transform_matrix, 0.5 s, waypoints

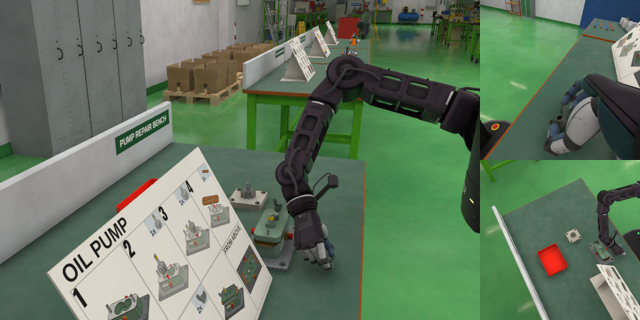R 360 47 871, -54 3 -84, 1 100 3, 21, tips 13 15 91, 14 61 92, 5 37 57, -9 35 50, -18 34 45. Base. Camera 353 841 1375, 23 -91 -34, -97 -25 1
matrix: -0.844 0.012 -0.536 0.360 -0.005 1.000 0.030 0.047 0.536 0.028 -0.844 0.871; gripper: 0.021; thumb: 0.013 0.015 0.091; index: 0.014 0.061 0.092; middle: 0.005 0.037 0.057; ring: -0.009 0.035 0.050; little: -0.018 0.034 0.045
base: 0.000 0.000 0.000

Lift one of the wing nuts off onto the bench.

matrix: -0.844 0.012 -0.536 0.360 -0.005 1.000 0.030 0.046 0.536 0.028 -0.844 0.868; gripper: 0.019; thumb: 0.012 0.016 0.091; index: 0.014 0.059 0.092; little: -0.018 0.033 0.046
